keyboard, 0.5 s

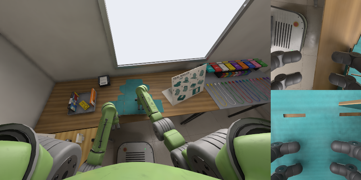R 49 821 390, 0 100 -1, 4 -1 -100, 42, tips 18 -29 130, 18 29 130, -18 28 130, -18 -28 130. L -156 756 207, 0 100 0, -23 0 97, 41, tips 18 29 131, 18 -28 130, -18 -29 131, -18 28 131. Base. Camera 829, 0 82 57, 100 0 0

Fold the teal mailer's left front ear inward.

R> d1 f11 L> a8 f8 s12 e9
